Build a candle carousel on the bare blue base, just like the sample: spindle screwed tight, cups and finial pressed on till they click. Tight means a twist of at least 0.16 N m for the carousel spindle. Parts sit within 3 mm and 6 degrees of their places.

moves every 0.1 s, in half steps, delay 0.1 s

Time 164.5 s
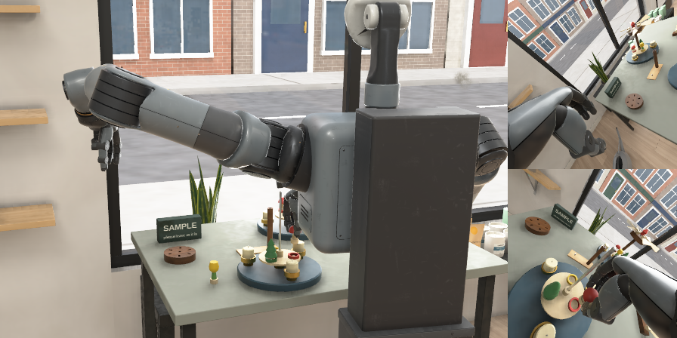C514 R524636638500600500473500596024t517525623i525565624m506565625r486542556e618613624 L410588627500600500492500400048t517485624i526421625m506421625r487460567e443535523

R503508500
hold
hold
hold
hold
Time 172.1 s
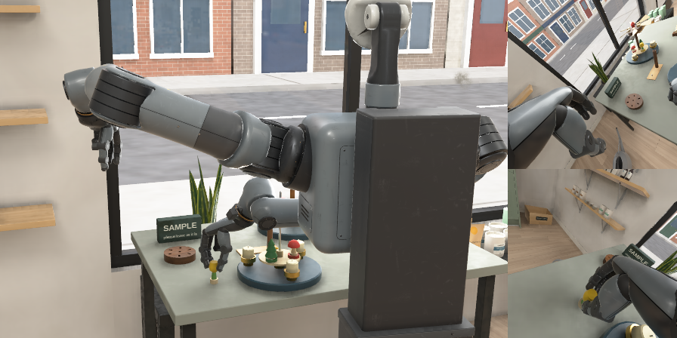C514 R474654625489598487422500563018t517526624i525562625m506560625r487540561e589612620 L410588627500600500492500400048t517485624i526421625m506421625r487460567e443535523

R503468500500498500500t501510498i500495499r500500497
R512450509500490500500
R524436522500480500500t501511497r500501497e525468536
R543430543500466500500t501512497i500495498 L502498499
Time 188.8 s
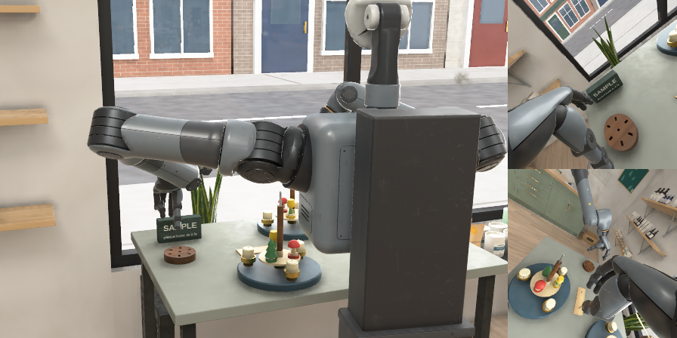C514 R538600666496600499400496495023t517527624i525566624m506566625r487540566e644580634 L444641664501600499542499409096t517513622i529394623m506393624r487460567e431562561

R616488494500524497500 L510558510501492502500
R618488490500524497500 L502536503503496500500
R620488491500524497500 L500520500502496499500
R620490491499524498500 L500510500500498500500
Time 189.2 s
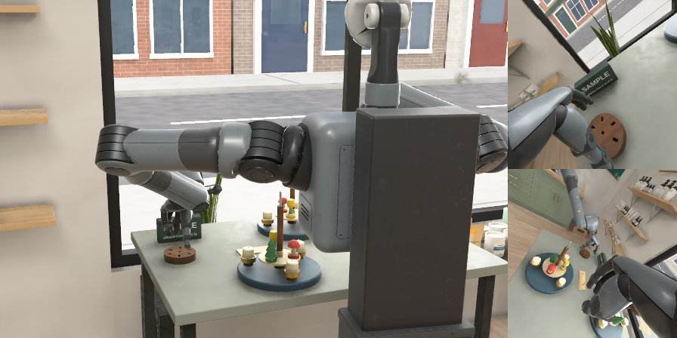C514 R564597665497600500401497513023t517527624i525566624m506566625r487540566e665576618 L446652666500600500547500412096t517513622i529394623m506393624r487460567e432568565

R620490491498524497500e577446406
R618490493498524497500e566428399 L500502500
R609488494499522498500
R595488495499518498500
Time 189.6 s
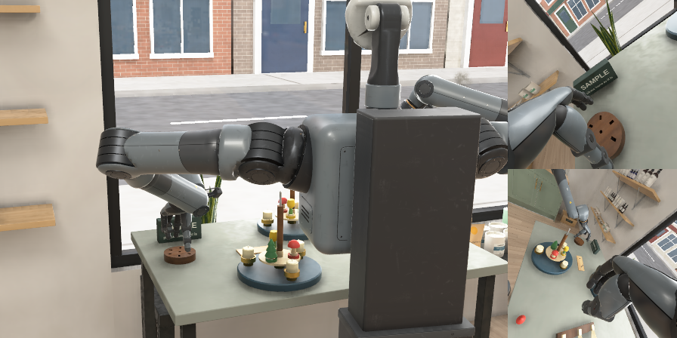C514 R590595664498600500405498531023t517527624i525566624m506566625r487540566e679562597 L446653666500600499548499412096t517513622i529394623m506393624r487460567e432569565

R582490498499514496500e520474437
R587488501499514498500e516532455
R603484506499516498500e516562458
R606484507499516498500e509552463
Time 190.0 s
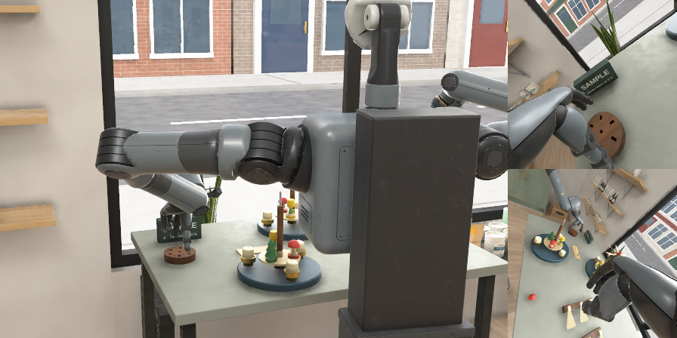C514 R609592664499600500409499542023t517527624i525566624m506566625r487540566e683565584 L446653666500600500548499412096t517513622i529394623m506393624r487460567e432569565

R590484506499512498500 L503498500
R563486507499508498500
R538492506
R519496505
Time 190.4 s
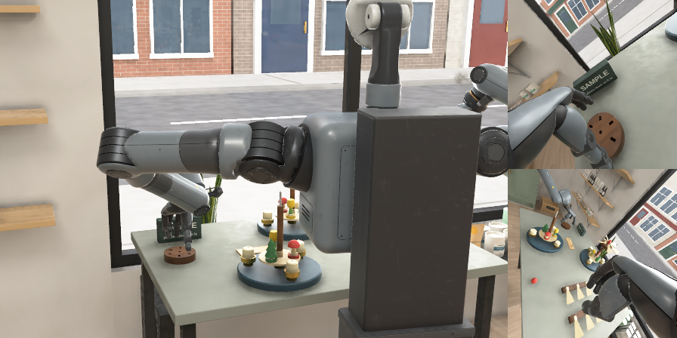C514 R626589666499600500412499548023t517527624i525566624m506566625r487540566e684570581 L447653666500600500548499412096t517513622i529394623m506393624r487460567e432569565

R507498502
R500498500 L499500498
hold
hold
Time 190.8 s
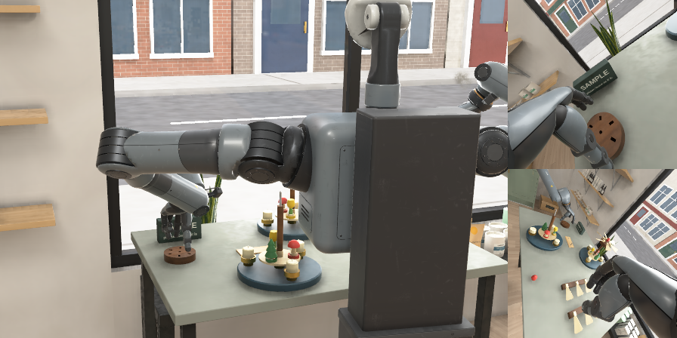C514 R627588666499600500412500548023t517527624i525566624m506566625r487540566e684570581 L446653666500600500548499412096t517513622i529394623m506393624r487460567e432569565

hold
L499518498t500494502i499508502m500504500
L496534495t500493502i499510502m500505500
L496538495t500493501i499508501m500506500
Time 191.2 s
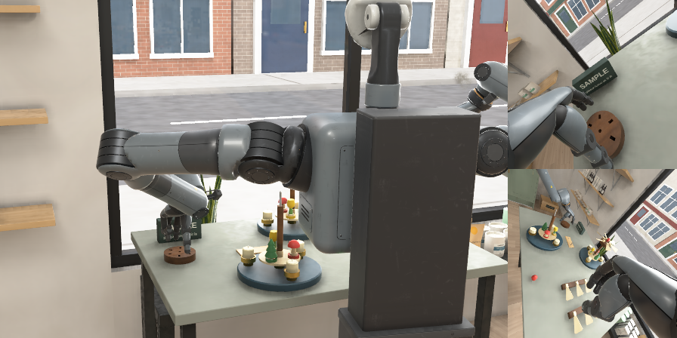C514 R627588666499600500413500548023t517527624i525566624m506566625r487540566e684570581 L446657666500600499548499412094t517509623i528400625m506397624r487460567e432571565

L499528498t500496500i500505500m500506500
L500520500t500495500i500504500m500506500
L500512500t500495500i500504500m500506500
Lt500499500i500499500m500506500
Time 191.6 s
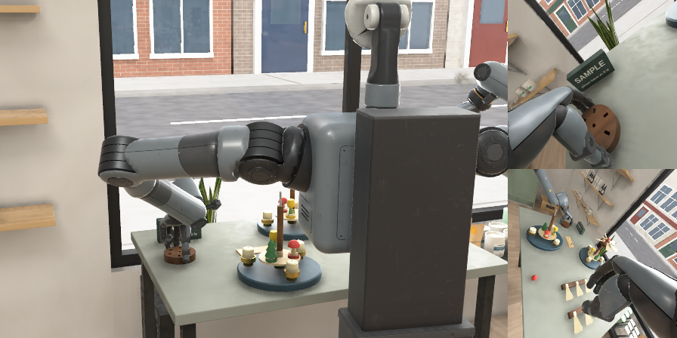C514 R627588666499600500412500548023t517527624i525566624m506566625r487540566e684570581 L446661665500600499548499412083t517504623i528405625m506404624r487460567e433573566

Lm500505500
Lt500496501i500501500m500501500
Lt500488501i500505500m500503500r500500499
Lt501481502i499509501m500506500r500500497
Lt501477501i499510501m500509500
Lt501479501i499511501m500510500r500500497
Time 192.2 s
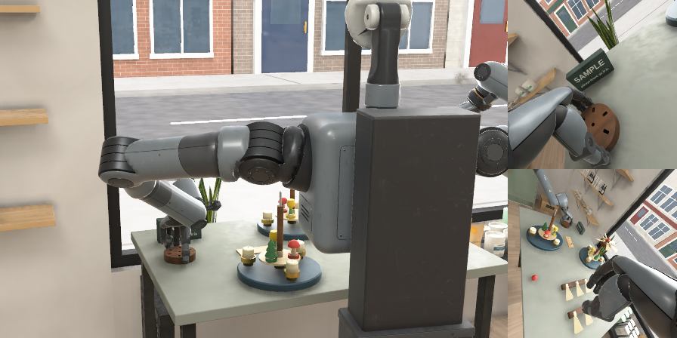C514 R627588666499600500412500548023t517527624i525566624m506566625r487540566e684570581 L446662665500600499548499412080t516502624i528405625m506406624r487460565e433574566

Li499512501m500511500r500500497
Lr500500497
Lr500500497
hold
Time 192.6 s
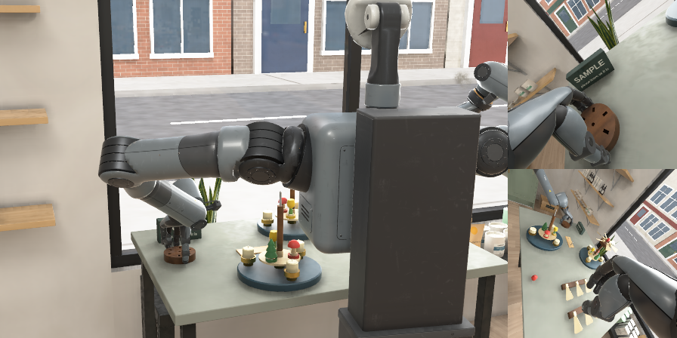C514 R627588666499600500413500548023t517527624i525566624m506566625r487540566e684570581 L446662665500600500548499412079t516501624i528405625m506406624r487460561e433574566

Lr500499497
L500498500
L500486500
L503468500500502500500r500499498
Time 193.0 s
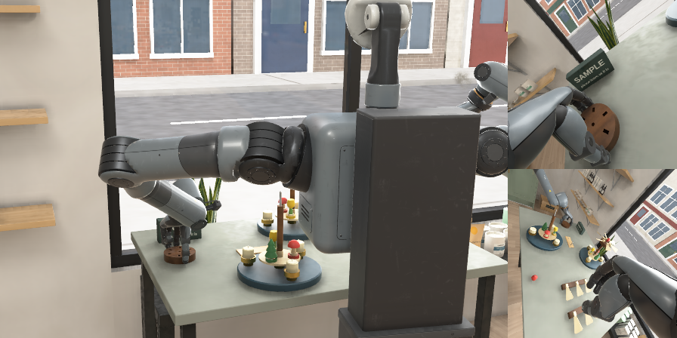C514 R627588666500600500413500548023t517527624i525566624m506566625r487540566e684570581 L446661665500600499548499412079t516501624i528405625m506406625r487459558e433573566

L509444498500514500500e494460489
L519424495500528500500e493442480
L535414493500544500500
L550412492500556500500
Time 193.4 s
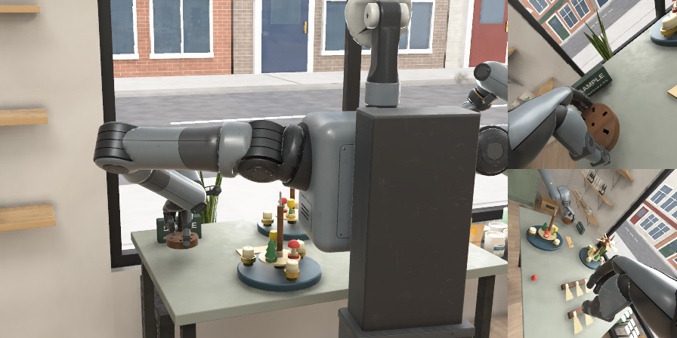C514 R627588666499600500412500548023t517527624i525566624m506566625r487540566e684570581 L450646665500600500529500404079t516501624i528405625m506406625r486458556e431562562

L554418491500562500500
L555428493500562500500
L555436496500562500500
L555440496500562500500
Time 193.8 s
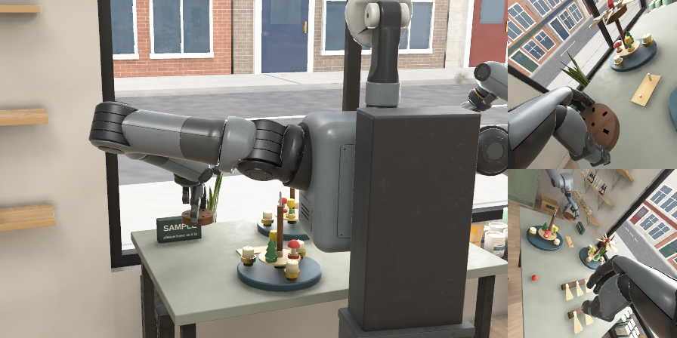C514 R627588666499600500412500548023t517527624i525566624m506566625r487540566e684570581 L462630663500600500484500401079t516501624i528405625m506406625r486458556e432553558

L556442495499564498500
L557444492497564500500
L560444492500562500500
L561446491500562500500
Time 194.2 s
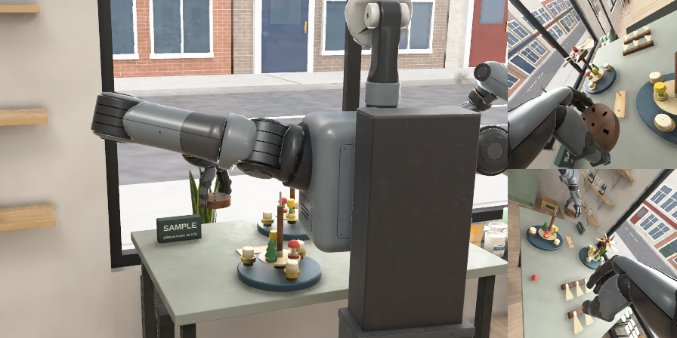C514 R627588666500600500412500548023t517527624i525566624m506566625r487540566e684570581 L474618662499600500441500419079t516501624i528405625m506406625r486458556e433549561

L564446488499564498500
L570446486499564498500
L576448477497562500500
L578452470498558501500e512494539
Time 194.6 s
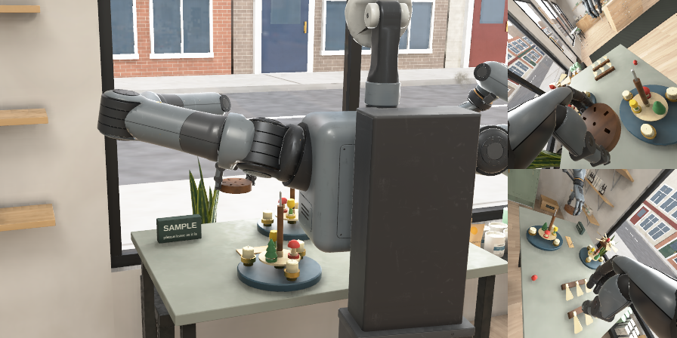C514 R627588666500600500412500548023t517527624i525566624m506566625r487540566e684570581 L489607659499600500411499455079t516501624i528405625m506407625r486458556e434550568

L569466465500546500500
L559480465499532498500
L539490472497520500500
L521498481497510500500
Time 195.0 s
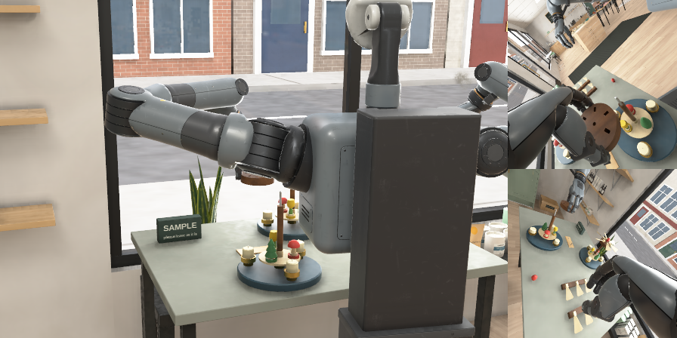C514 R627588666499600500413500548023t517527624i525566624m506566625r487540566e684570581 L501602652499600500402499479079t516501624i528405625m506407625r486458556e436549572

L511500491499504498500t503480501m500509499r500499500
L506502495
L503500498500502500500
hold
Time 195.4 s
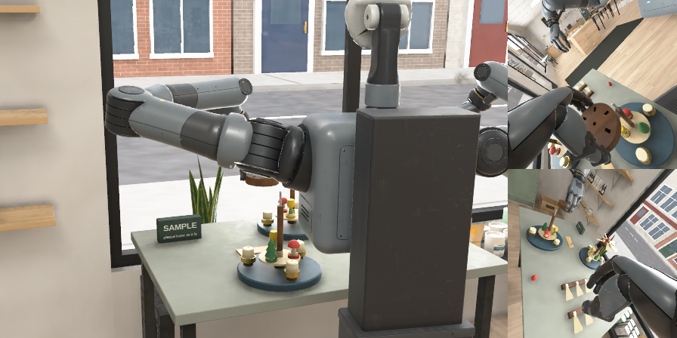C514 R627588666500600500412500548023t517527624i525566624m506566625r487540566e684570581 L503602650499600500402499482079t518502624i528405625m506407624r486457556e436549572

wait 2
R500500500
Lt500480501
hold
R502500499
L503500498
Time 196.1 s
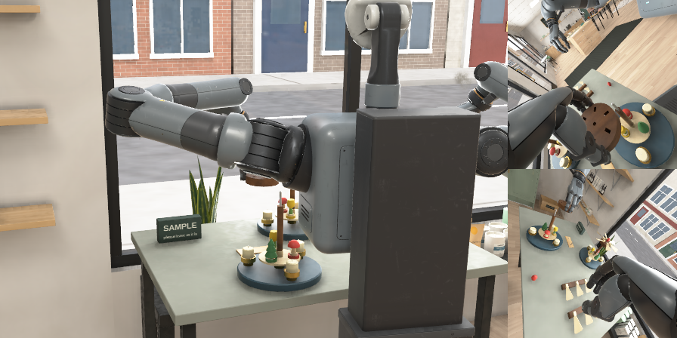C514 R627588666499600500413500548023t517527624i525566624m506566625r487540566e684570581 L503602650499600500402499482079t517501624i528405625m506407624r486457556e436549573

L514500489
L526502478
L536502468499500498500
R500500500 L539504462
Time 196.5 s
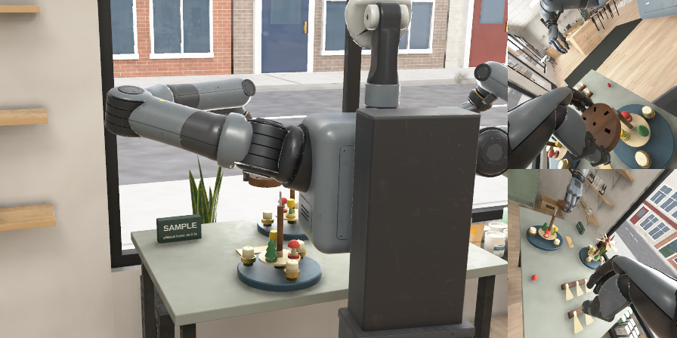C514 R627588666499600500412500548023t517527624i525566624m506566625r487540566e684570581 L507602647499600500402499482079t516501624i528405625m506407624r486457556e435548572

L536506468
L529508472
L518508484
L505506494
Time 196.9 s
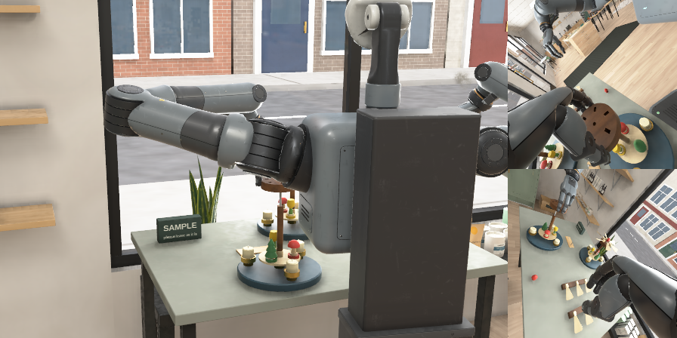C514 R627588666499600500412500548023t517527624i525566624m506566625r487540566e684570581 L514604641500600499402500482079t516501624i528405625m506407624r486457556e435548570

L500504500499500498500
L500504500
L500506500
L500510500
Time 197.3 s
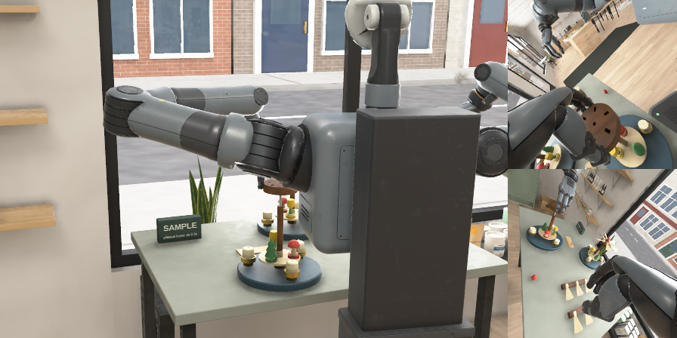C514 R627588666500600500412500548023t517527624i525566624m506566625r487540566e684570581 L514605640501600499402500482079t516501624i528405625m506407624r486457556e435549571

L500510500
L500510500
hold
hold
